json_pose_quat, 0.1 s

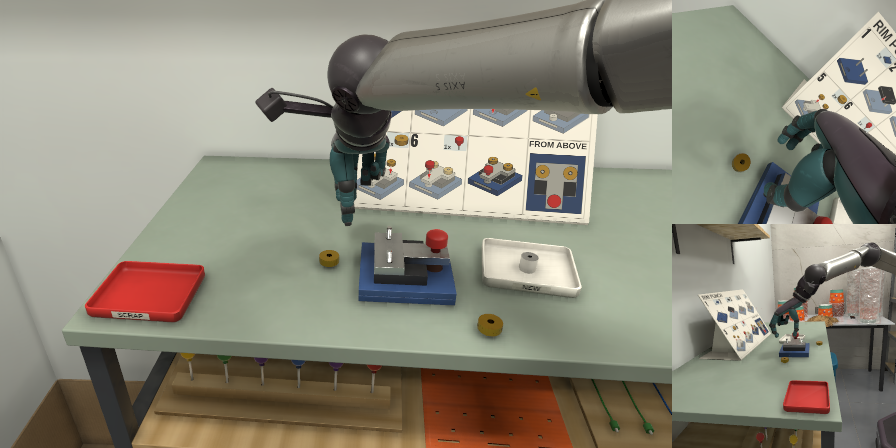R 676 427 107, 0 0 -100, 97 25 0, 52, tips 15 14 124, 23 81 125, 7 81 125, -10 41 66, -22 39 59. Camera 57 288 444, 84 21 -50, 24 -97 -1
{"arm": {"position": [0.676, 0.427, 0.107], "rotation": [0.000, 0.614, 0.789, 0.000], "gripper": 0.052, "thumb": [0.015, 0.014, 0.124], "index": [0.023, 0.081, 0.125], "middle": [0.007, 0.081, 0.125], "ring": [-0.010, 0.041, 0.066], "little": [-0.022, 0.039, 0.059]}}

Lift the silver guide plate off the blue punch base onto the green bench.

{"arm": {"position": [0.677, 0.363, 0.107], "rotation": [0.000, 0.540, 0.841, -0.001], "thumb": [0.015, 0.013, 0.125], "index": [0.023, 0.082, 0.125], "ring": [-0.010, 0.040, 0.066], "little": [-0.021, 0.039, 0.059]}}
